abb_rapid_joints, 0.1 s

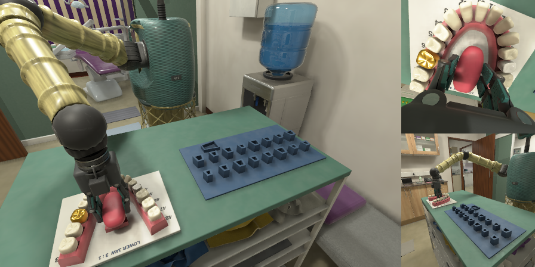R joints 124 39 33 79 -55 -66 21, 863 -418 63, 0 0 -100, 4 100 0, 51. Torso joints 603. Base. Camera 1250 -351 478, -76 36 -54, 44 90 -2
MoveAbsJ [123.8,39.0,32.8,79.2,-55.1,-65.5,21.2], vmax, fine, tool0;
g_MoveTo 50.5;
Set_torso [602.6];
Set_base [0.0,0.0,0.0];

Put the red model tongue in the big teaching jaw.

MoveAbsJ [123.3,39.1,32.9,79.2,-55.4,-65.0,21.3], vmax, fine, tool0;
g_MoveTo 43.3;
Set_torso [603.6];
Set_base [0.1,0.0,0.0];
